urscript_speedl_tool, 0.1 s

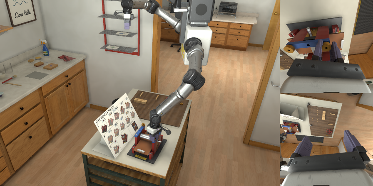R -95 496 1935, 0 100 0, 5 0 100, 94. L 103 1037 1190, -1 100 -1, -68 -1 -74, 25. Base. Camera 1195, 0 50 86, 100 -1 0

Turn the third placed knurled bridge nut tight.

speedl(in_tool([0.000, 0.000, 0.000, 0.00, 0.00, 0.00]), a=5) # right
rq_move(0) # right
speedl(in_tool([0.000, 0.000, 0.000, 0.00, -0.01, 1.00]), a=5) # left
rq_move(254) # left
set_base([0.000, 0.000, 0.00])
